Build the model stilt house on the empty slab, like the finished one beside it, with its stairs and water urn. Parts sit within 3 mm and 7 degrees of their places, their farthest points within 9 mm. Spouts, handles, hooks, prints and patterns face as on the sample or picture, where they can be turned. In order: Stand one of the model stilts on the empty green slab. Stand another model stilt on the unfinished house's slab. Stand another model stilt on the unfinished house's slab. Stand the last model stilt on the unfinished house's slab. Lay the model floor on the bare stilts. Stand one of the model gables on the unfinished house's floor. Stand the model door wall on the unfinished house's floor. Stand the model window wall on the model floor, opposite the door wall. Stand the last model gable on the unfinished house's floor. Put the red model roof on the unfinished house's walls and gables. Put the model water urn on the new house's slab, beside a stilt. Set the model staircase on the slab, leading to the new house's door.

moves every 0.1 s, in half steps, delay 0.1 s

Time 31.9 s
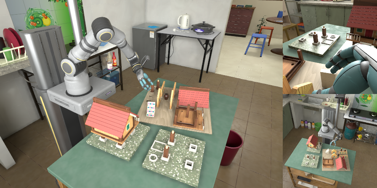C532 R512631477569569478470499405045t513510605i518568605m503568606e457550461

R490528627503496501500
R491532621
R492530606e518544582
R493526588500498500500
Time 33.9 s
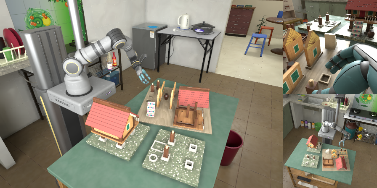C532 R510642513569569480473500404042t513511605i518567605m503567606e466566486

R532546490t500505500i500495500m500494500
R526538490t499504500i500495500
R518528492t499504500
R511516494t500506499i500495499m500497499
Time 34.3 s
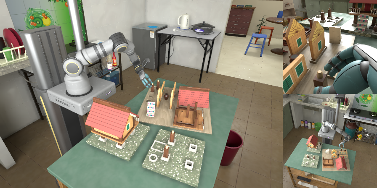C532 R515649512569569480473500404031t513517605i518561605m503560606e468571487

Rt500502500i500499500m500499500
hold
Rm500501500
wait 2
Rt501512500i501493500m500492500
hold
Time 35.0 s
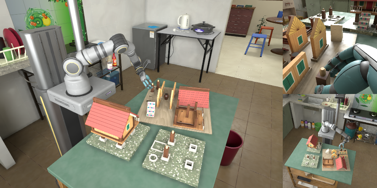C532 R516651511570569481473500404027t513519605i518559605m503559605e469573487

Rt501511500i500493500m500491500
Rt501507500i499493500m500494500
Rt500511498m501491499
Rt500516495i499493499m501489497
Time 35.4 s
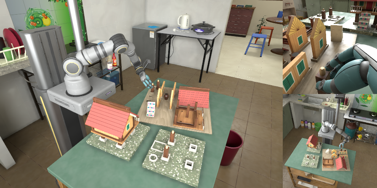C532 R516650511570569481473500404013t514526606i518553606m503552606e469573487

Rt499516495i500490498m501488495
Rm501487493
Rt499518495
Rt498520494i499492498
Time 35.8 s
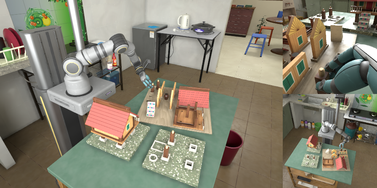C532 R516650511570569481473500404012t513526606i518551607m504550607e469573487

hold
hold
R499482496
R498466488
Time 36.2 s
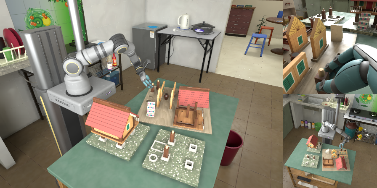C532 R516650511570569481473500404012t513525606i518550607m505550606e469573487

R492452463
R487446433
R482442405500502500500
R480438387
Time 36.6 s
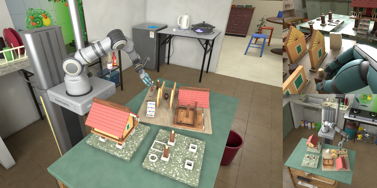C532 R515644507570569481473500404012t512525606i518550607m505550606e467566483

R481438376500504500500
R486438370e440420418
R491442366500506500500e434428425
R494446365
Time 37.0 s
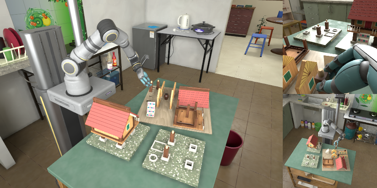C532 R512633485570569480472501404012t512525606i518550607m505550606e460552469

R501452365500506500500
R506456363500506500500
R515462363498506501500
R523468362498506501500
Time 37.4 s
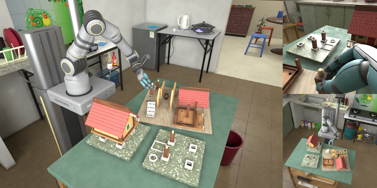C532 R513626465569569479470501405012t512525606i518550607m505550606e447542459

R529476362500506500500
R537482362500506500500
R544492364500506500500
R551500366
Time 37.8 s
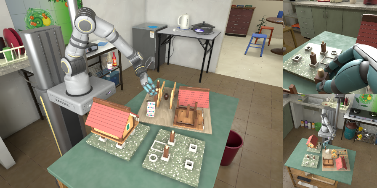C532 R518621440568569476466501406012t512525606i518550607m505550606e439538455

R557510370500504500500
R565518374500504500500e533546441
R570528379500506500500
R574536384
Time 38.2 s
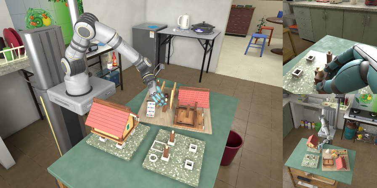C532 R528623418567570474464500407012t512525606i518550607m505550606e442543447

R578544389499504498500
R582550396499504498500
R583556404
R581558413
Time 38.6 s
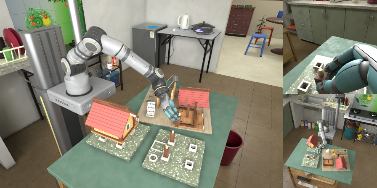C532 R541630400566570472461500408012t512525606i518550607m505550606e451555438

R573554426
R563548440
R544540461
R526534477
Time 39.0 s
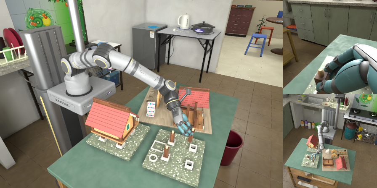C532 R552637388566570472461500408012t512525606i518550607m505550606e460571435

R511522490
R506510498
hold
R501500502500502500500
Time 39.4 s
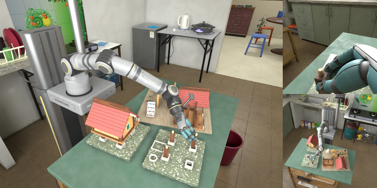C532 R555642385566569472461500408012t512525606i518550607m505550606e463578435

hold
hold
hold
R497502497501498491500
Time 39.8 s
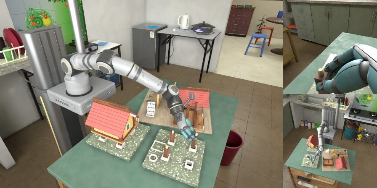C532 R555642385566569471460500408012t512525606i518550607m505550606e463578435

R496504495501496485500
R496506493
R497508497
R497510499
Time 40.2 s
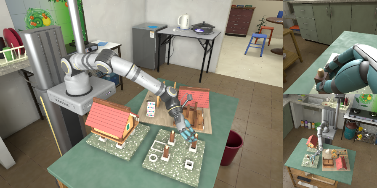C532 R555642385571565473462503408012t512525606i518550607m505550606e462577434

R497512499499498498500
R499514498
R499516498
R500516500
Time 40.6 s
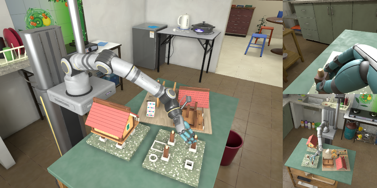C532 R555644385571565473462503407012t512525606i518550607m505550606e462578434

R500518500
R500522500
R500522500
R500520500
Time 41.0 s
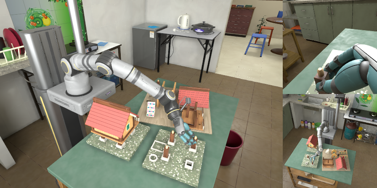C532 R555647384572564473462503407012t513525606i518550607m505550606e462579434

hold
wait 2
R500506500t498504499i500496499m499500500
R500502500t499500500i499500500m500499500
Rt500499500i500501500m500501500
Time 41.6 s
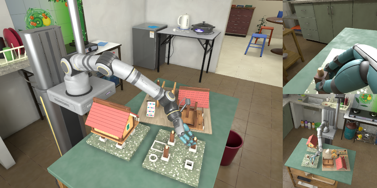C532 R555648385572564473463503407012t513525606i518550607m505550606e463580434

R502500499t500499500i500502500m501501500
Rt500499500i500503500m500502500
Rt500498500i500503500m500503500
R500496500t500495498i500507499m500508499
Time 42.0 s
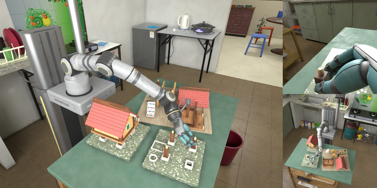C532 R555648384572565473463503407017t513523607i518552607m505552606e463580434

R498494501t499492498i500510498m499512499
R489482504t499489498i500514498m499516499
R479472507i500511499m499511500
R470458510i500506500m499505500
